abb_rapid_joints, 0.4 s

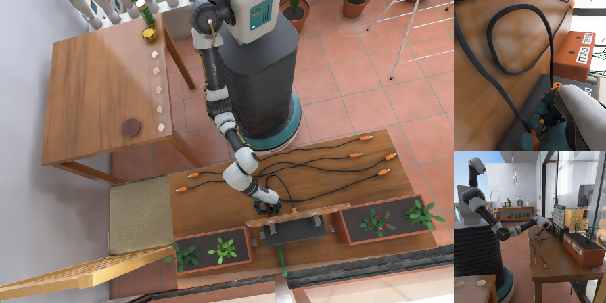R joints 35 16 84 38 -63 -96, 675 -314 45, 70 -32 -64, 30 94 -14, 2, tips 21 33 107, 19 58 106, 6 44 68, -10 40 61, -21 40 55. Torso joints 235. Base. Camera 749 -345 1020, -36 1 -93, 46 87 -17
MoveAbsJ [35.2,16.5,84.2,37.8,-62.9,-95.9], vmax, fine, tool0;
g_MoveTo 2.3;
Set_thumb [20.8,33.3,107.2];
Set_index [19.0,57.5,106.5];
Set_middle [6.4,43.7,68.3];
Set_ring [-10.0,40.2,60.6];
Set_little [-20.8,40.2,54.6];
Set_torso [235.1];
Set_base [0.0,0.0,0.0];

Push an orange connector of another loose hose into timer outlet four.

MoveAbsJ [38.4,16.7,79.2,38.8,-61.3,-98.3], vmax, fine, tool0;
g_MoveTo 0.5;
Set_thumb [21.3,61.2,87.3];
Set_index [24.3,33.0,89.7];
Set_middle [6.4,43.7,64.3];
Set_ring [-10.0,40.6,57.9];
Set_little [-21.3,41.0,51.5];
